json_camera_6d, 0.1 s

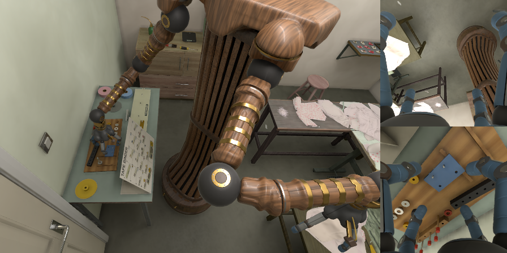R -560 119 1399, -9 64 77, -99 0 -12, 109, tips 0 -65 179, 64 0 179, 0 64 178, -65 0 179. L 461 322 742, -10 60 79, -90 28 -32, 195, tips 0 110 179, 110 0 179, 0 -110 179, -110 0 179. Base. Camera 1339, 10 -60 -79
{"right": {"position": [-0.560, 0.119, 1.399], "rotation": [0.075, 0.772, -0.631, -0.993, -0.002, -0.121], "gripper": 0.109, "thumb": [0.000, -0.065, 0.179], "index": [0.064, 0.000, 0.179], "middle": [0.000, 0.064, 0.178], "ring": [-0.065, 0.000, 0.179]}, "left": {"position": [0.461, 0.322, 0.742], "rotation": [0.415, 0.749, -0.516, -0.905, 0.279, -0.322], "gripper": 0.195, "thumb": [0.000, 0.110, 0.179], "index": [0.110, 0.000, 0.179], "middle": [0.000, -0.110, 0.179], "ring": [-0.110, 0.000, 0.179]}, "base": [0.000, 0.000, 0.000]}

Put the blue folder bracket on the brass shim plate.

{"right": {"position": [-0.562, 0.131, 1.415], "rotation": [0.074, 0.778, -0.624, -0.992, -0.004, -0.123], "gripper": 0.110, "thumb": [0.000, -0.065, 0.179], "index": [0.065, 0.000, 0.179], "middle": [0.000, 0.065, 0.178], "ring": [-0.065, 0.000, 0.179]}, "left": {"position": [0.461, 0.322, 0.742], "rotation": [0.415, 0.749, -0.516, -0.905, 0.279, -0.321], "gripper": 0.195, "thumb": [0.000, 0.110, 0.179], "index": [0.110, 0.000, 0.179], "middle": [0.000, -0.110, 0.179], "ring": [-0.110, 0.000, 0.179]}, "base": [0.000, 0.000, 0.000]}
